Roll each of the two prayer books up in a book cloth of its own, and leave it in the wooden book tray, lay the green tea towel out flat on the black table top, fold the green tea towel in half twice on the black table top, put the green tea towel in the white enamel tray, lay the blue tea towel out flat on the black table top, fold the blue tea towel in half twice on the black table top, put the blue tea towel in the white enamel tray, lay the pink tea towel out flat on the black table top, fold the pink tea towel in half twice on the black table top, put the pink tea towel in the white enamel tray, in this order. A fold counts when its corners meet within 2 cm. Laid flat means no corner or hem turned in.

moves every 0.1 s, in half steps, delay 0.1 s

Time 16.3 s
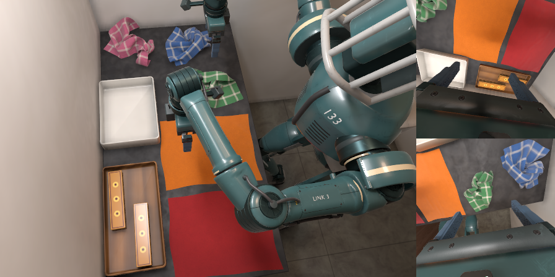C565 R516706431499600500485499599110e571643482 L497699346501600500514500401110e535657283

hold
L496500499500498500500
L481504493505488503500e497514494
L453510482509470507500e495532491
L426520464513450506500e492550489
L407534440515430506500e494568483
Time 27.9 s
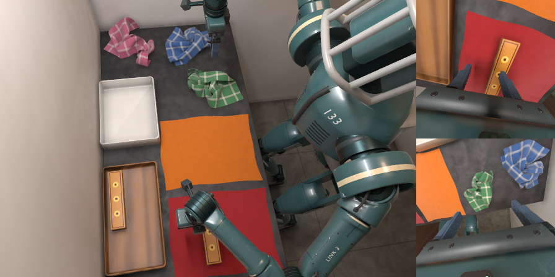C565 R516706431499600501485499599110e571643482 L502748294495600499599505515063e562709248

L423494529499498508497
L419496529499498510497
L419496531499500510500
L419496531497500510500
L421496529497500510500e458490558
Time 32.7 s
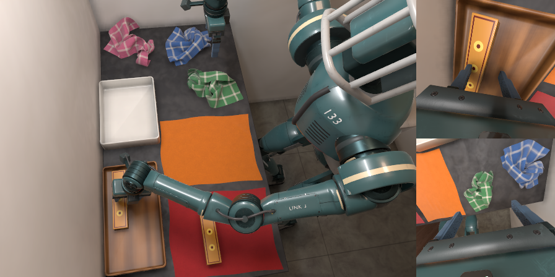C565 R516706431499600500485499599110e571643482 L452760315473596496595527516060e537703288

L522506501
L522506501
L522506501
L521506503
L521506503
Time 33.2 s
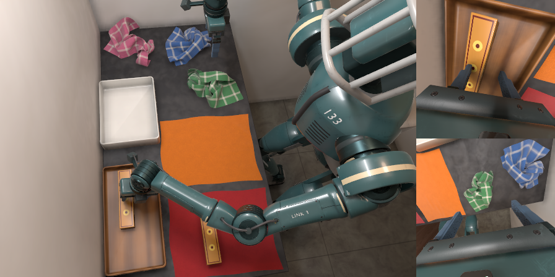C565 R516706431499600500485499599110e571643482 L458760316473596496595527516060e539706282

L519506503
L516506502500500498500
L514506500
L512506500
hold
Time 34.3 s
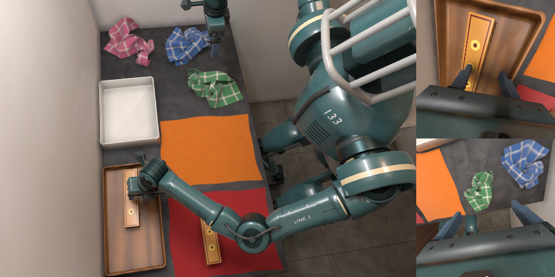C565 R516706431499600501485499599110e571643482 L462760316474596496595526516062e541707279

L494486499499500494500
L492482501501500496500
L492488501501502494500
L490494499501502494500
L486498498501502494500
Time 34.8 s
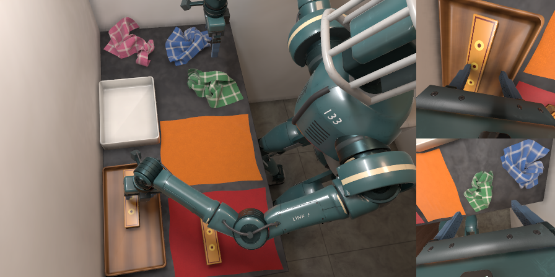C565 R516706431499600501485499599110e571643482 L460757316479598497596522515064e538704283

L484498498499502494500
L484498498499502494500
L486500498501502494500
L488500498501502494500
L492500499
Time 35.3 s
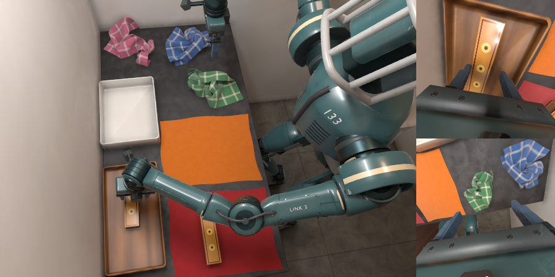C565 R516706431499600501485499599110e571643482 L456757315485599497598515513064e535699291

L496504501500500498500
L498508500500500498500
L498514500500500498500
L498520498500500498500
L500522500
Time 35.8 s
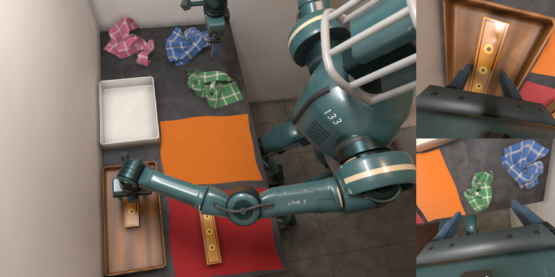C565 R516706431499600501485499599110e571643482 L455759315487599497598513513064e534698296

L500522500500500498500
L500518500
L498510500
hold
L500502500
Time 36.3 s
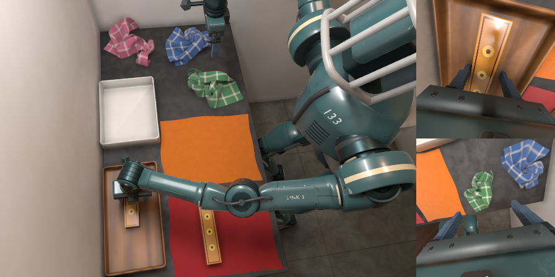C565 R516706431499600501485499599110e571643482 L455763315488599497598512513065e534697300

hold
L500504500500500500460
L500504500500500500460
L500502500500500500460
L498502500500500500460
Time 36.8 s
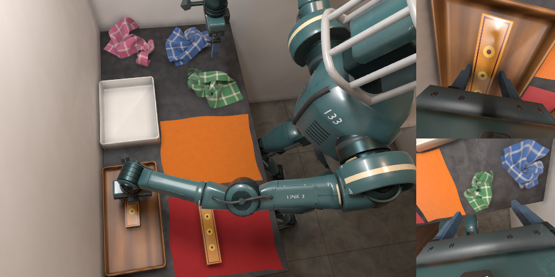C565 R516706431499600501485499599110e571643482 L455763315488599497598512513050e534697300

L500502500500500500490
L500502500500500500490
L498504498500500500490
L498502498500500502490
L498502498500500502490
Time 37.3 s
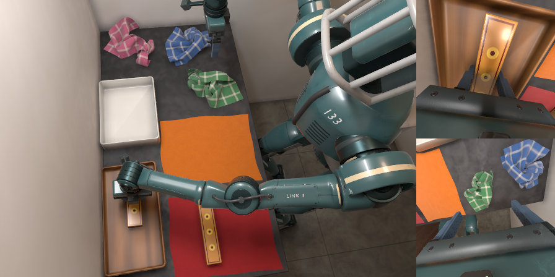C565 R516706431499600500485499599110e571643482 L455763316489599498598512513046e534697300

hold
hold
hold
hold
L500492500
L500480500
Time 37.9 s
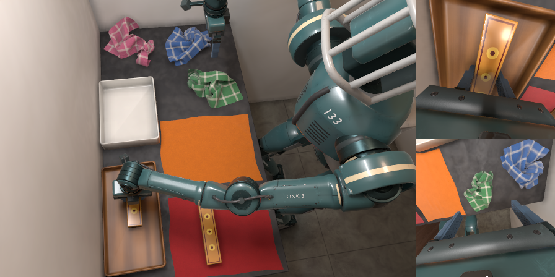C565 R516706431499600500485499599110e571643482 L455763315488599498598512513046e534697299

L502468500
L502462502
L502460502
L504460501
L506466501
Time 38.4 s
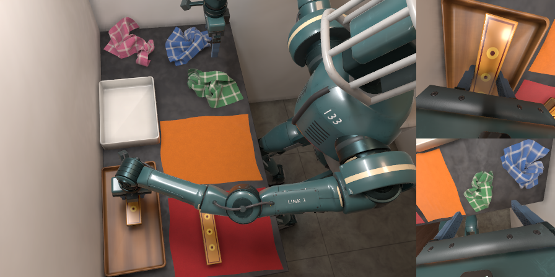C565 R516706431499600500485499599110e571643482 L456753316488599498598512513046e534696293

L507476505
L511484507
L516488512
L526492517500500498500
L534494524
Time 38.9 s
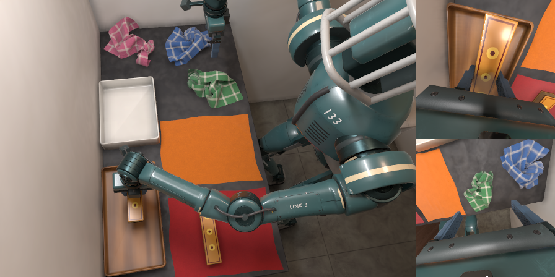C565 R516706431499600501485499599110e571643482 L459749318488599498598512513046e535697289

L542494529502500498500
L547494532501500496500e512524482
L549494536501498496500
L552496539501498496500
L554496539501500496500
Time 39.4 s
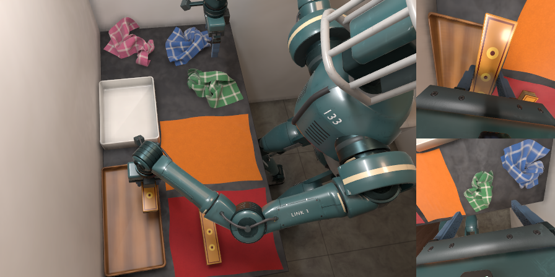C565 R516706431499600500485499599110e571644482 L471747326491600499599509514046e538702284

L552496539501500496500
L548496538501500496500
L545498536501500496500
L541502537
L539502537499500496500
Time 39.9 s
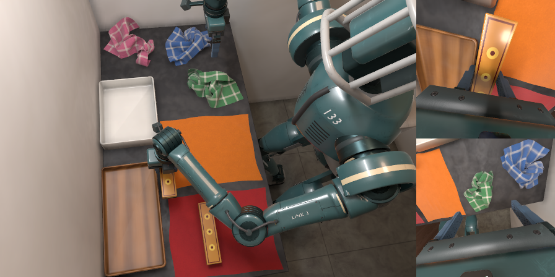C565 R516706431499600501485499599110e571643482 L485747337494600500599506514046e539706284

L538504539
L538506541501498496500e499502510
L538510543e500502512
L538510541502500498500
L538512541
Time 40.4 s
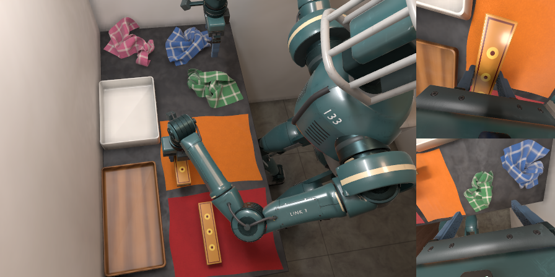C565 R516706431499600501485499599110e571643482 L495749348497600500599503515046e539708287

L533512538500500498500e498502516
L529514534499500496500e494492513
L524514529
L519516524
L517516518
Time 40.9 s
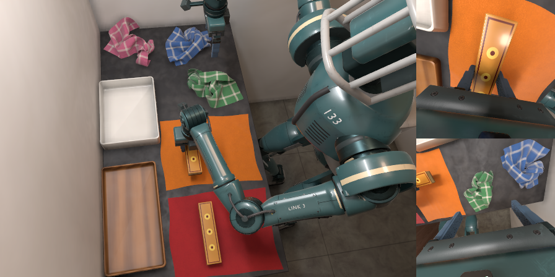C565 R516706431499600500485499599110e571643482 L503753357499600500599501514046e539709291

L512518511
L507520505
L505522503
L505524503
L505522503
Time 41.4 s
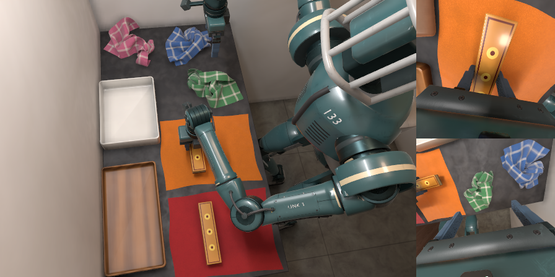C565 R516706431499600501485499599110e571643482 L506758359499600500599501514046e540712292

L503516504
L502508502
hold
hold
hold
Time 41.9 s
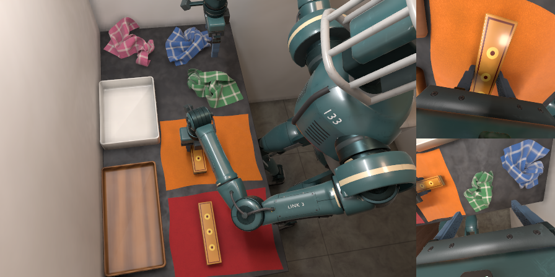C565 R516706431499600501485499599110e571643482 L507762360500600500599500514046e541713293

L498500498
L498502498
L500504500
L500508500
L500508500
L500508500
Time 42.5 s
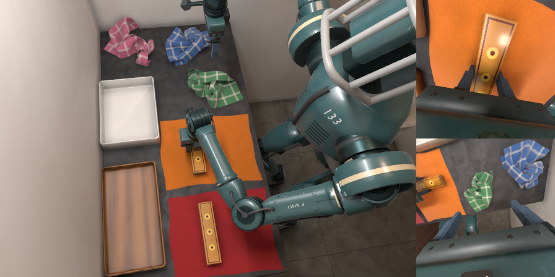C565 R516706431499600501485499599110e571643482 L506763360500600500599500515046e541713293

L500508502
L500506500
L500502500
hold
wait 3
L500500500500500500514
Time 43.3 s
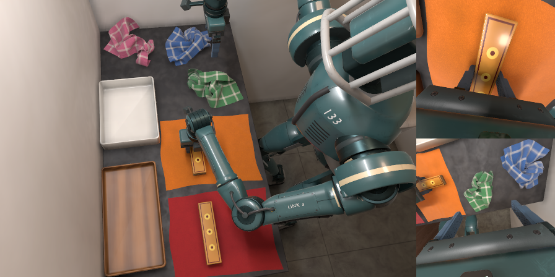C565 R516706431499600501485499599110e571643482 L506765360500600500599500515046e541714293

hold
hold
hold
L500494500
L500482500
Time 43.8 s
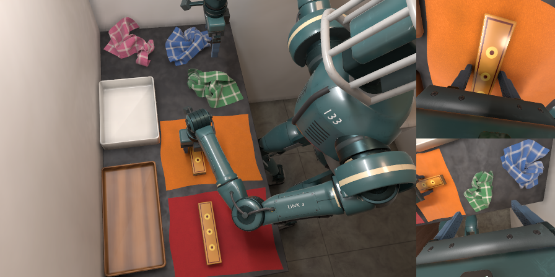C565 R516706431499600501485499599110e571643482 L506764360500600500599500515060e541714293

L500466500500502500500
L500452498500504500500
L497450496500506498500
L498460498500506498500
L498474498500506500500
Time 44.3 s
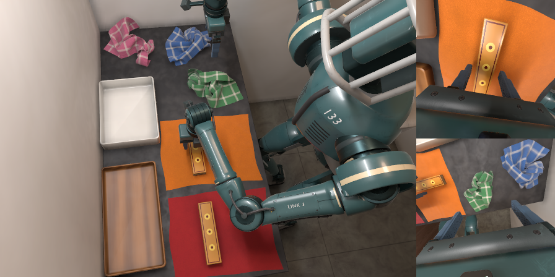C565 R516706431499600501485499599110e571643482 L506752359500600500599500510060e539709292

L497488496500508500500
L495498493500510500500
L493502491500514500500
L492500489500518500500
L490500489500520500500
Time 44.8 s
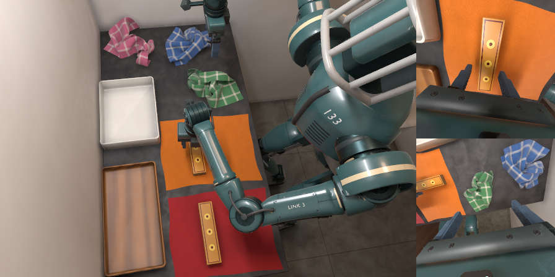C565 R516706431499600501485499599110e571643482 L505752357500600500600500499060e538707290

L490500487500522500497
L488500486500524500500
L486500484500526500497
L485500482498528500500
L485500482498530502500
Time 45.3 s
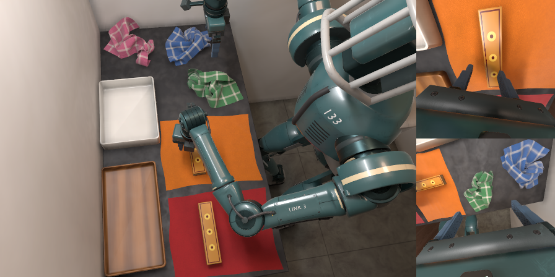C565 R516706431499600501485499599110e571643482 L501752353500600500596500473056e538705288

L485500482500530502500e502498488
L483500480500532500496
L483502478498532500500
L483502478498532500500
L481500478500534500500
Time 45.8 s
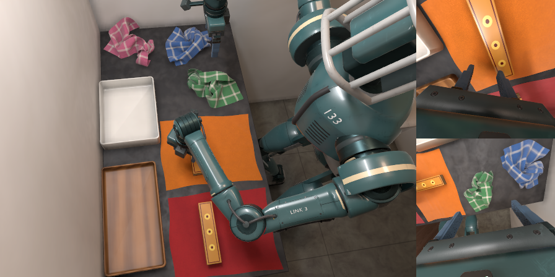C565 R516706431499600501485499599110e571643482 L496752347499600499584501445052e538703284

L481500478500534502496
L483500478498534502500
L483500480498534500500
L481500480498532500500
L483502480498530500495
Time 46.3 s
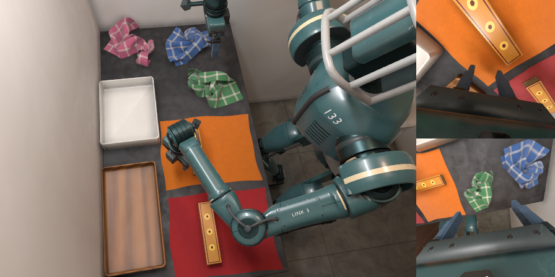C565 R516706431499600500485499599110e571643482 L492752342498600499565501424048e537700281

L483502482500530500500
L484500484500530502500
L486500484498528502500
L486502484498526500497
L486502486498524500500
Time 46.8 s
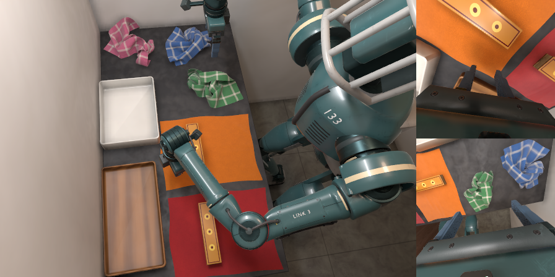C565 R516706431499600501485499599110e571643482 L487753337497600499540501408040e537698279

L488502487498522502500
L488500489498520502500
L491500491500516500497
L493502493500514500500
L493504495498512500500
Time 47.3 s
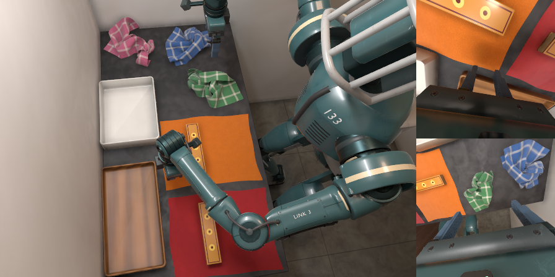C565 R516706431499600501485499599110e571643482 L485753334495600499524500403037e537697278

L494508497498508502500
L494514499500508502497
L495520497500508502500
L496524499498506500500
L496526499498504500500
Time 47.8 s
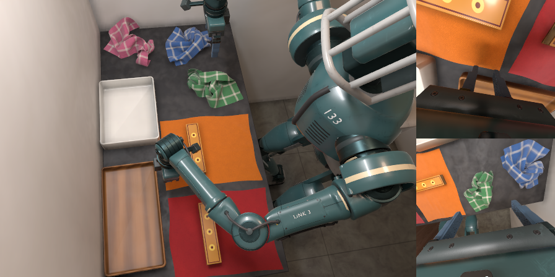C565 R516706431499600501485499599110e571643482 L483758334494600498517500402034e537698279

L498524500500504502500
L500518498500504502500
L498510498
L498504500
hold
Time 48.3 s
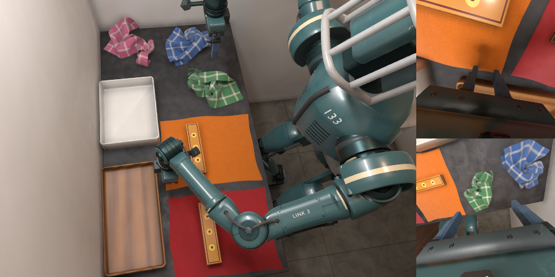C565 R516706431499600501485499599110e571643482 L483761334493600499515500401034e538700280

L500500500
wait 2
R499500504498502500500
R494502513496506503500
R491506523496512503500
R488510530494516503500
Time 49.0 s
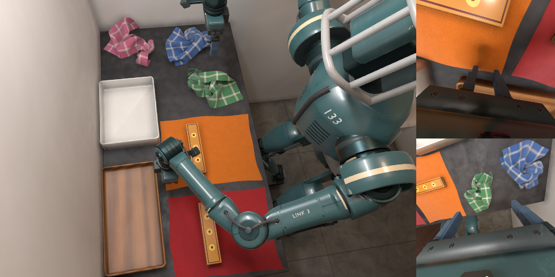C565 R515706434498600498490501599110e572647484 L483761334493600499515500401034e538700280

R485514534490518503500
R483522537488520504500
R483530535486520502500e515564520
R480538531486520500500e508574517
R477548523486520500500e500584512
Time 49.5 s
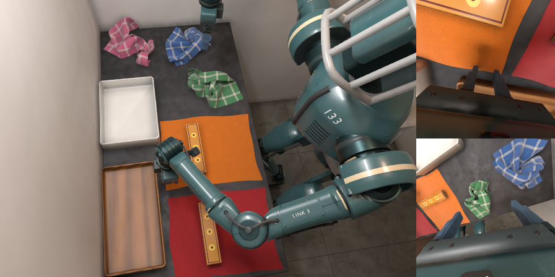C565 R509714444495599486510515598110e576664490 L483761334493600499515500401034e538700280

R475560509484518498500e489592506
R471564492483514496500e477600497
R468568472485508494500e464600487
R461566451489502493500e444590473
R459566433491498491500e432582463
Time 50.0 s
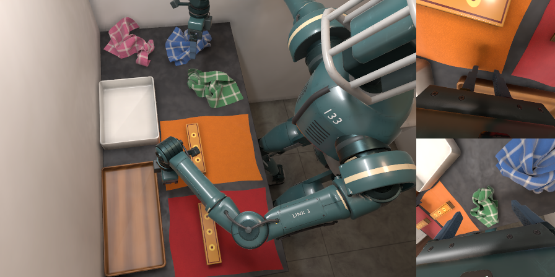C565 R501730439497596473519527594110e568690487 L483761334493600499515500401034e538700280

R457556419495492493500e425574452
R457546407499488496500e419560442
R458536397504484499500e414544435
R459524395508482501500e414526431
R462512396512482502500e415512427
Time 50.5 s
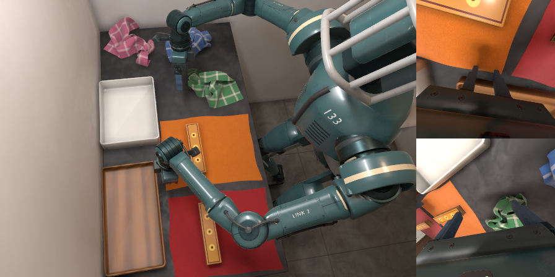C565 R490742414505596474509525596110e546704471 L483761334493600499515500401034e538700280

R464502402515480506500e421498426
R470494411517480510500e432490429
R473490423517484510500e440484433
R477488433517486510500e451482440
R480486444516486510500e458478445
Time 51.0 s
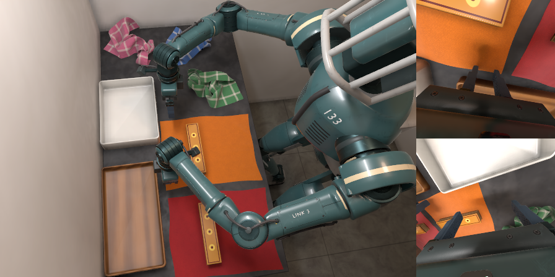C565 R482741390501600491492509599110e528701451 L483761334493600499515500401034e538700280

R484484456514490510500e470478458
R488488469509492509500e478482469
R491492481507494505500e487488482
R497496490
R499498496500500502500
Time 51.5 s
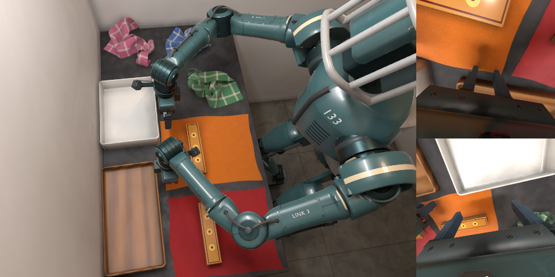C565 R479738382495600499485500599110e523697444 L483761334493600499515500401034e538700280

hold
hold
hold
R500508498500500500491
R497516496500500500476
R497522492
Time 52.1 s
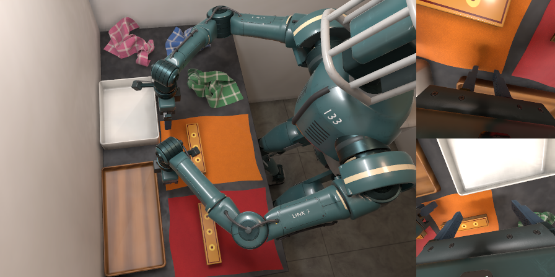C565 R479739382495600499485500599104e523698443 L483761334493600499515500401034e538700280

R497526492500500502469
R497530492
R497532490500500502472
R497532490
R497532492500500500481
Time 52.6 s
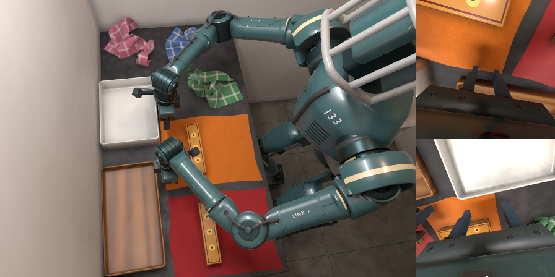C565 R478748380493600499485500599054e523702441 L483761334493600499515500401034e538700280

R497530492498500500500
R497526494498500502495
R499524494
R499524494500500500496
R497524496
